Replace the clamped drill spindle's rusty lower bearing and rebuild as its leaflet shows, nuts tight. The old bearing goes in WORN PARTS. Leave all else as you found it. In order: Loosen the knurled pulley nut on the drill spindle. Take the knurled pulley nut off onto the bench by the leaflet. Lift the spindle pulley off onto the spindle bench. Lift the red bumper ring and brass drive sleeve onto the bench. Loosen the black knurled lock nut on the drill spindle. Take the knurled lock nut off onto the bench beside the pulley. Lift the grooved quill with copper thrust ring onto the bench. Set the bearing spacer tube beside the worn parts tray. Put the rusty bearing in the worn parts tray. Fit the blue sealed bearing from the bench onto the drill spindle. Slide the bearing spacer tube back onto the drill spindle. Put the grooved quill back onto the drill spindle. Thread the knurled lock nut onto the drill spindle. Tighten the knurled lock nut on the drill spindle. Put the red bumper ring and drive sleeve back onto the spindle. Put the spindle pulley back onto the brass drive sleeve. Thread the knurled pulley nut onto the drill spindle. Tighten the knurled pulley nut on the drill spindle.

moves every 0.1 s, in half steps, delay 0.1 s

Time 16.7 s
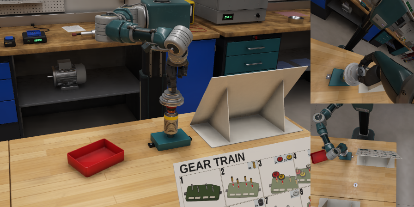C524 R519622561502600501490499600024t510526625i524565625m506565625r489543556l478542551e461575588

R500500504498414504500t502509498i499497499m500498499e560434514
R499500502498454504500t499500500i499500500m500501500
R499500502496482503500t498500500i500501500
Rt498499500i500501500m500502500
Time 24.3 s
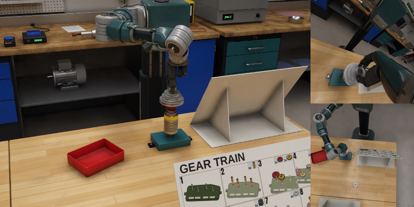C524 R519622561502600501489499599025t515525624i524565625m506564624r490542556l478541551e462575588

R501498503496416503500t500510498i499496499m500497499e557432515
R501498503498452504500t499501500i500499500m500501500
R499500502498482504500t498499500i500501500m500502500
Rt498499500i500501500m500502500
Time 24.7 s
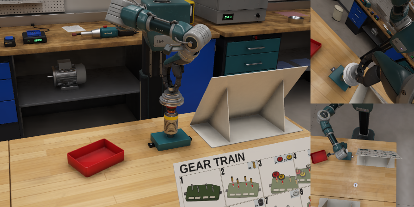C524 R519621562501600501442500582027t517523625i524566625m506564624r490542556l478541551e473562590

Rt499499500i500502500m500503501
Rt499498500i500503500m500503501
Rt499492500i500509500m500510501r500499502l500499502
Ri500509500m500509500r500499504l500499503
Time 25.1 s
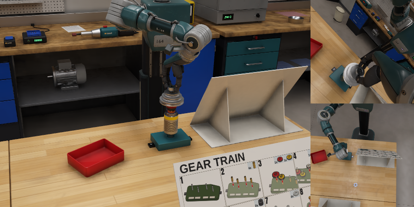C524 R519622561500600500442500581032t515521625i524568625m506568625r490542556l478541551e473562590

Rt500496500m500507500l501497504
Rr500499506l501499505
R502498501m500501500
Rt500501500i499500500r500500504
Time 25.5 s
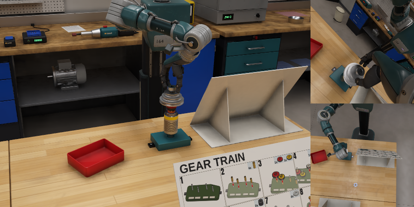C524 R519622561500600500442500581046t515516625i524576625m506576625r490540562l479539556e473562590

Rr500500502l500500502
Rr500500502
R500498504500504500500
R500500504500540500500e489504499
R500500504498584499500
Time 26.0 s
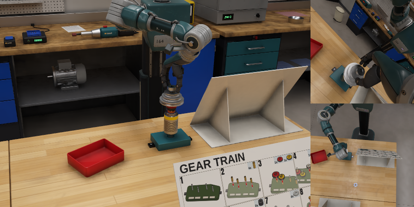C524 R519621561500600500443500582045t515517625i523576625m506576625r490540566l478539559e473562590

R499498502498606499500e445508498
R499500502501610498500e431500504
R500500504501612498500e412508508
R502498505501612498500e394524513
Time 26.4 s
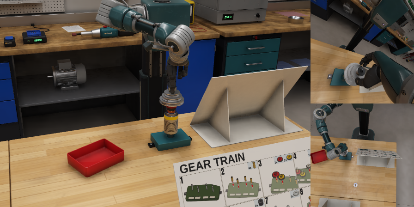C524 R519622561500600500510501599045t515517625i523576625m506576625r490540566l478539559e462562591

R501496503499612497500
R501496503499610497500
R503498504499610497500e408480542
R503498504499610497500
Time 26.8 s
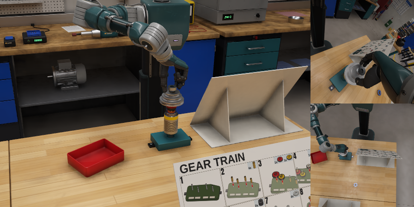C524 R519622561499600500581501559045t515517625i523576625m506576625r490540566l478539559e440564596

R503498504499604497500e444452546
R503498504499594497500
R503496504497580496500e494426539
R503498504498564499500
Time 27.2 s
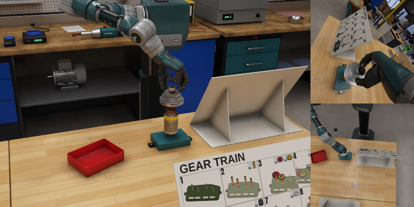C524 R519622561499600501599501485045t515517625i523576625m506576625r490540566l478539559e428553605

R503498504500552500500
R504498502498548499500
R501498503498546499500e542438523
R500498504500548500500e530466512
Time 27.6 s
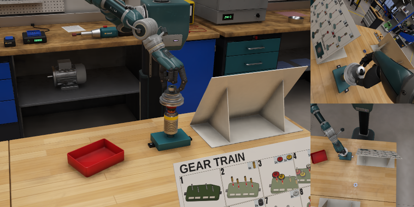C524 R519622561500600500584500445045t515517625i523576625m506576625r490540566l478539559e435536612

R501500503500552500500e521484503
R502500501500552500500e517496497
R504498502500552500500e510508489
R504498502500566500500e510522476
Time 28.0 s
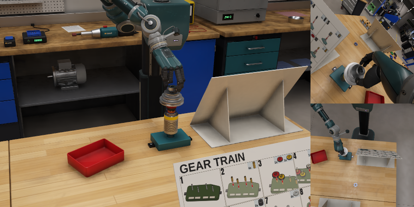C524 R519622561500600500558500418045t515517625i523576625m506576625r490540566l478539559e440531613

R503500504498590499500e523538458
R504500502498606499500e542550445
R504500502501610498500
R503500504501610498500
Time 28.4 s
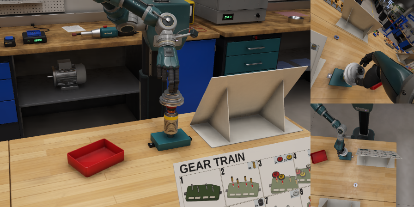C524 R519621561500600500498500400045t515517625i523576625m506576625r490540566l478539559e446538605

R502498505500610500500
R502500505502612501500
R502502505503612499500e586518484
R500502504503610499500t500506500i500494500m500494500
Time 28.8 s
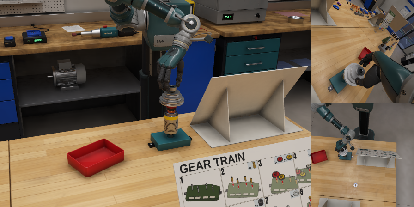C524 R519621561500600499425500434045t515517625i523576625m506576625r490540566l478539559e465540600

R500500504503610499500t500512500i500489500m500489500
R503500504502586501500t500512500i500488500m500488500
R503500504502540501500t500505499i500498499m500498499
R500500504500510500500t502509497i500498498m500498498r500500497l501500498
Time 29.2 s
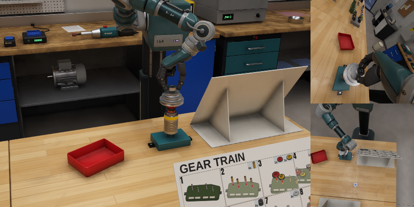C524 R519621561500600500400500505028t514525625i523567626m506567626r490540566l478539559e477546597

Rt503515495i499495498m500495497
R501498503t502516496i499494499r500500497l501500497
R501498503500474500500t502516496i499493499m500495499r500500497e497490505
R499498502500430500500i499492498r500500497l500500498
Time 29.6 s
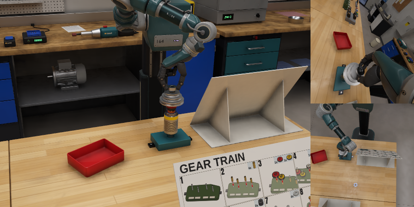C524 R519622561500600500400500509025t515526624i524567625m506566624r490540563l479539557e477546597

R499498502499402502500m500494498r500500497l500500498
R499498502499392502500r500500497l500501498e442472514
R502498501500390500500l500501498
R502498501500390500500t501516496r500501497l500501498e415490514
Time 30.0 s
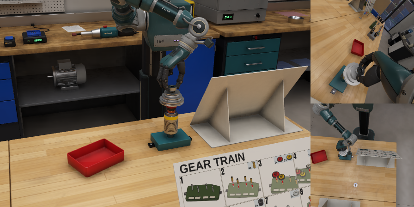C524 R519622561500600500415500447025t515526624i524567625m506565624r490540560l479540554e468540599

R502498501500392500500
R502498501499392502500e398512517
R504498502498392499500t500516496r499501499l500501499
R503498504500392500500e396532523
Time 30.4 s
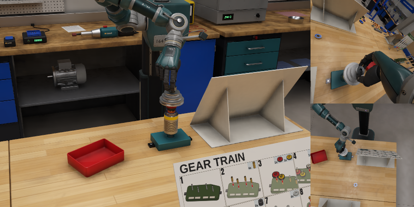C524 R518622561499600501482500402025t515527624i524567625m506565624r490541557l479540552e448540603

R503498504500398500500
R503498504500414500500t501515496r500501499l500501499
R503498504500424500500
R503498504500428500500e460550500
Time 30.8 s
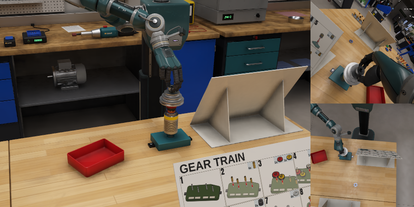C524 R519621561500600500554501416025t515527624i524568625m506566624r490542557l478542551e430548607

R503498504500428500500e464568491
R502500505500428500500e475586483
R502500505500426500500e488592479
R502500505499418502500e507594472
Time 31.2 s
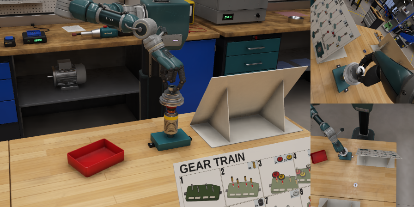C524 R519621561500600500590500456025t514527624i524568625m506566624r490542556l478542551e423561605

R502500505499412502500e525592468
R501500507500404500500
R501500507502394501500
R501500507501390503500
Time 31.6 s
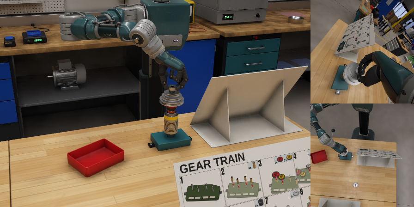C524 R519621561500600500598500519025t514527624i524568625m506567624r490542556l478542551e429579598

R501500507499390502500t503514496m500492497r500501500e600498459
R501500507499390502500
R501500507498388504500e609486473
R501500507498388504500t504516496i499494499m500494498e604468482
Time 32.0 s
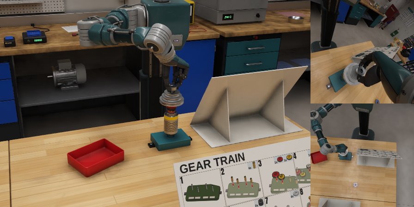C524 R519621561501600500552499585025t513526624i523566624m506565624r490543556l478542551e448580590

R500500504497390505500e597442494
R500498504497394505500e589418505
R500498504497400505500t501516496i500495499m500497499e575416514
R498498504498426504500t499507499i500498500m500499500e551444514
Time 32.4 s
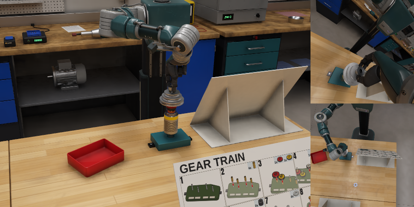C524 R519621561502600500473500596025t516525624i523566625m506564623r490543556l478542551e467569589

R498498504498462504500t498500500i499500500m500501500
Rt498499500i499501500
Rt498499500i500502500m500502500
Rt499499500i500503500m500503500
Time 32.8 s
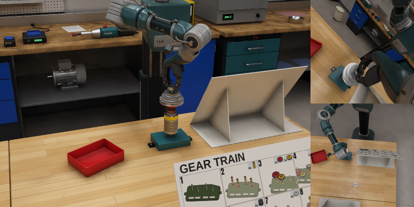C524 R519621562501600501442500581028t516523625i523567625m506564624r490543556l478542551e473561591

Rt499497500i500504500m500505500
Rt500493499i500507500m500509501r500498503l501498503
Rt500494499i501507500m500509501r500497504l501497504
Rt500497500r500499505l500498504
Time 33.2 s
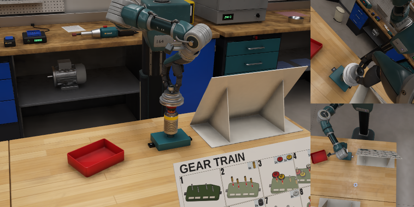C524 R519621562500600500442500581036t515519625i523571625m506570624r490543557l478542551e474561591

Rm500503501r500499503
R502500501500532500500l500500502e494506499
R500500500498578499500r500500502
R498500499498604499500r500500502l501500502e450508498
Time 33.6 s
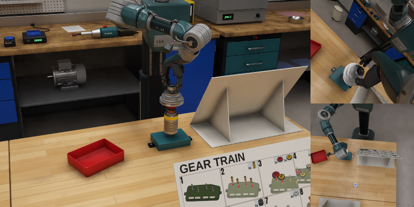C524 R519621561500600500450500586045t515516624i524576625m506576625r490540561l478540555e473561590

R497498501501610498500r500500502
R500498504501610498500r500500502l500500502
R502498505501610498500r500500502l500500502e399520511
R501498503499612497500r500500502
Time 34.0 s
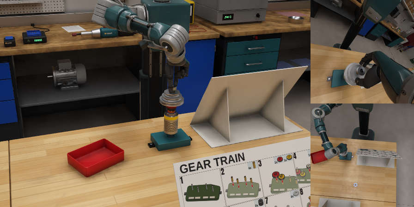C524 R519621561499600500527500596045t515516625i524576625m506577625r490540564l479540557e458563591

R501498503499612497500
R501498503499610497500r500500501e404484542
R503496504499610497500
R503496504499604497500e440456546
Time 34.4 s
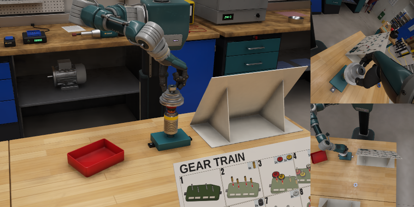C524 R519621561499600500590501545045t515516625i524576625m506576625r490540566l478540559e436562597

R503498504499596497500
R503498504498586499500e492424540
R503498504498568499500
R505498504498554499500e532420531
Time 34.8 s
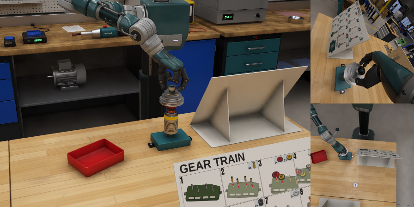C524 R519621561499600501596501473045t515516625i524576625m506576625r490540566l478540559e429549607

R503500504498550499500
R501498503498548499500e541438525
R500498504500550500500e525470512
R499500502500552500500e522482504
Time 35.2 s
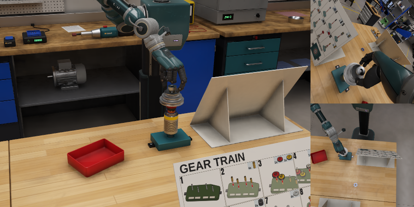C524 R519621561500600500579500439045t515516625i524576625m506576625r490540566l478540559e438533613

R502498501500552500500e521488499
R505498503500552500500e513502491
R503500504498566499500e511520477
R501498503498590499500e520538459
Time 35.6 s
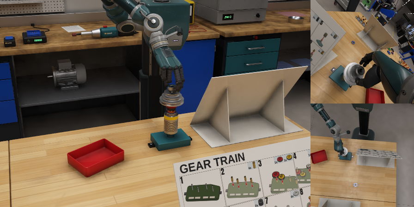C524 R519621561500600501550501413045t515516625i524576625m506576625r490540566l478540559e442530613

R502498501499606497500e538552445
R504500502501610498500e563544448
R503500504502612501500
R504500506502612501500
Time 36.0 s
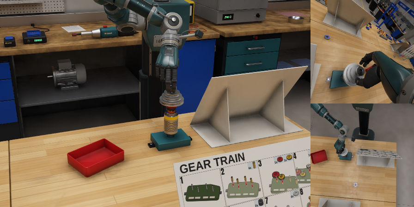C524 R518621561501600500478500402045t515516625i524576625m506576625r490540566l478540559e449539603

R504500506500610500500e593508483
R500502504500610500500
R500500504503612499500t500506500i500495500m500494500e572526484
R500500504503610499500t500512500i500489500m500489500
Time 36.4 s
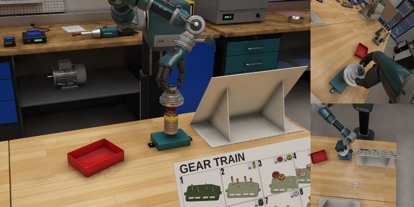C524 R519621561500600499413499451045t515516625i524576625m506576625r490540566l478540559e469541599

R503500504503584499500t500512500i500489500m500488500
R503500504501540498500t500504499i499499500m500498499
R500500504500510500500t501507498i499500499m500499498r500500498l501500499
Rt503513496i499497499m500496497r500500497l501500497
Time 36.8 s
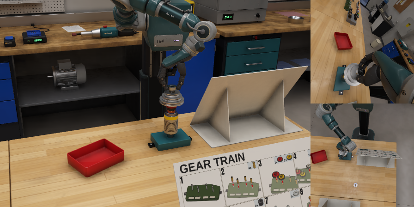C524 R519621561500600500400500508028t514525625i524567625m506567626r490540566l478540559e477546597

Rt502516496i499494499m500494498
Rt502516496i499493499m500494499r500500497
R499498502500476500500r500500497l500500498
R499498502500432500500t502516496m500494498l500500498e477476511
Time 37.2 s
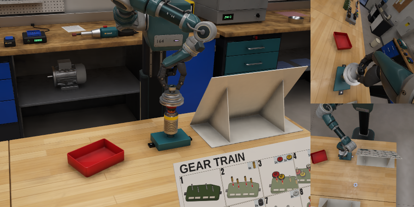C524 R519621561500600500400500509025t515526624i523567625m506566624r490540563l479540556e477546596

R500498500500402500500m500494498r500500497l500501498
R500498500499392502500l500501498
R500498500497390501500r500501497l500501498e428480516
R500498500500390500500
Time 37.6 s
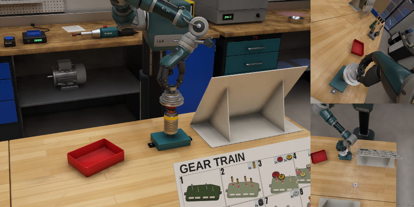C524 R519621561500600500415500447025t515526624i523567625m506566624r490540559l479540554e468541599

R502498501500392500500r500501498l500501498e405500516
R502498501500392500500
R502498501497392501500e395524520
R502498501498392499500t500516495r499501499
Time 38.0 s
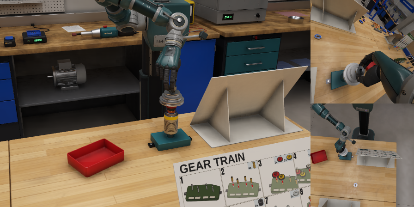C524 R518621561500600501481501402025t516526624i523567625m506565624r490541557l478542552e448541603

R501498503500398500500e413538520
R501498503500412500500
R502498501500422500500t499515496i500492498r500501499
R504498502500426500500e460552500
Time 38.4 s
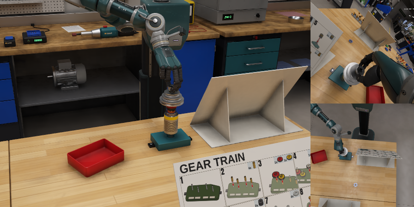C524 R519621561499600500554501416025t516527624i523568625m506566624r490542556l478542551e430548607

R503498504501426498500e465576490
R501500503501426498500e473592482
R501500503500424500500e489596477
R501500503499418502500e510596471
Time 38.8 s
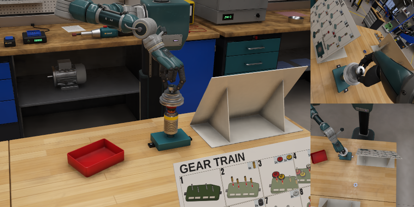C524 R519621561500600500590500457025t514527624i524567625m506566624r490543556l478542551e423562605

R501500503499412502500e529586467
R500500504500402500500
R502500505502404501500
R502500505500440500500
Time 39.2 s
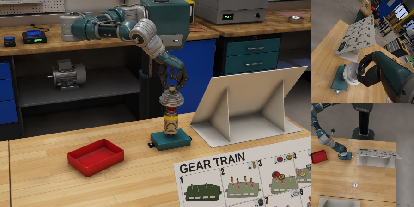C524 R519621561500600500598500522025t514527624i524567625m506567625r490543556l478542551e429579598

hold
hold
R500500504499500502500
R501498503t504514496m500492497
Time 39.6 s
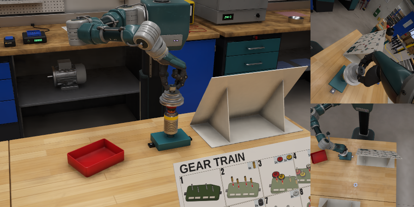C524 R519621561501600500588499547025t512527624i524567625m506567625r490543556l478542551e434581595

R501488503499504502500
R502474505499512502500
R503462517499534502500
R507460532500554500500e454470526
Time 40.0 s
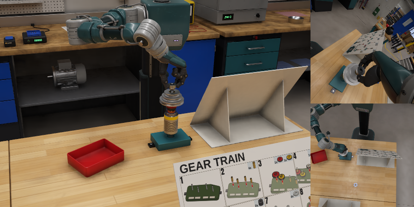C524 R519618561500600500590500544025t514527624i524567625m507566624r490543556l478542551e434580596

R513478560498566499500
R520504583498570499500
R520534583500568500500
R517554570501564498500
